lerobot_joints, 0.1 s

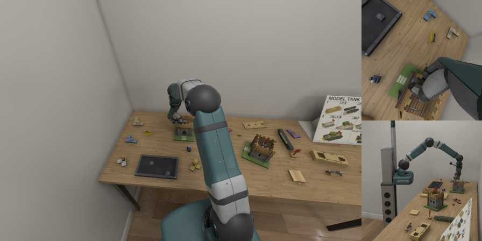R joints -3 43 80 56 -56, 612 14 909, -29 -52 -81, 42 69 -59, 0, tips 35 36 106, 20 35 105, 6 43 74. Torso joints 598. Base. Camera 19 154 1552, 68 -17 -71, -24 -97 0
{"j1.pos": -3.4, "j2.pos": 42.8, "j3.pos": 79.9, "j4.pos": 55.8, "j5.pos": -55.8, "grip.pos": 0, "thumb_x.pos": 34.7, "thumb_y.pos": 36.1, "thumb_z.pos": 106.0, "index_x.pos": 19.6, "index_y.pos": 34.6, "index_z.pos": 105.4, "middle_x.pos": 6.3, "middle_y.pos": 43.3, "middle_z.pos": 74.0, "t1.pos": 598.0, "forward.pos": 0.0, "left.pos": 0.0, "turn_left.pos": 0.0}

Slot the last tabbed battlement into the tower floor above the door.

{"j1.pos": -3.5, "j2.pos": 43.0, "j3.pos": 80.0, "j4.pos": 55.5, "j5.pos": -56.2, "grip.pos": 0, "thumb_x.pos": 32.0, "thumb_y.pos": 37.0, "thumb_z.pos": 105.5, "index_x.pos": 19.7, "index_y.pos": 35.0, "index_z.pos": 105.9, "middle_x.pos": 6.2, "middle_y.pos": 43.3, "middle_z.pos": 73.9, "t1.pos": 598.0, "forward.pos": 0.0, "left.pos": 0.0, "turn_left.pos": 0.0}
